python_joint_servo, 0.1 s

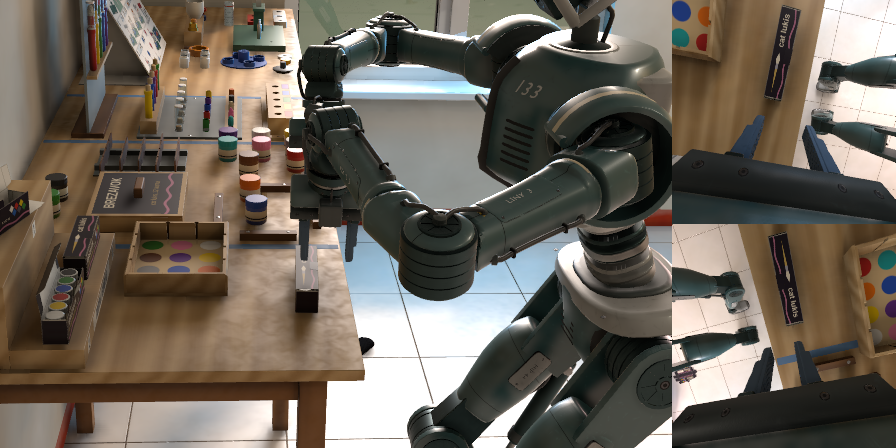R joints 83 58 -81 123 94 -81 -22, 382 -168 122, 2 25 -97, 100 -6 0, 30. L joints 78 35 -76 113 88 -87 -18, 397 59 120, -1 -24 -97, -100 8 -1, 54. Torso joints 343. Base. Camera 566 1468 780, -12 -91 -40, -99 11 4
right.servo_j([1.447, 1.009, -1.409, 2.139, 1.640, -1.420, -0.390])
right.gripper.move(0.030)
left.servo_j([1.366, 0.611, -1.322, 1.977, 1.533, -1.524, -0.311])
left.gripper.move(0.054)
torso.move(0.343)
base.move(0.000, 0.000, 0.000)

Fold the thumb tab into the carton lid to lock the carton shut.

finish()
